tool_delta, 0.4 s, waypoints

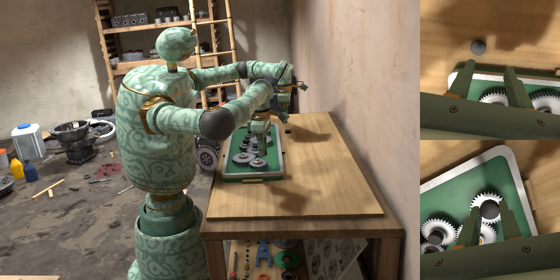R 127 516 1165, 0 100 0, -32 0 -95, 27. L 272 527 1513, 0 100 0, -24 -1 -97, 44. Base. Camera 617, -4 36 93, 99 11 0

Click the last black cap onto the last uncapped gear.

R500499500500500500490 L511476525501501499500 B500500500
